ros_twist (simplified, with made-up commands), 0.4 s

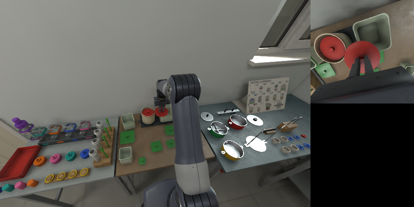R 606 -5 160, -1 0 -100, 2 -100 0, 15. Base. Camera 24 140 769, 73 -12 -67, -16 -99 0

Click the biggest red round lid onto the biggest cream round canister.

twist: {linear: {x: 0.090, y: 0.193, z: 0.007}, angular: {x: 0.00, y: 0.00, z: 0.00}}
gripper: {position: 0.007}
cmd_vel: {linear: {x: 0.000, y: 0.000}, angular: {z: 0.000}}
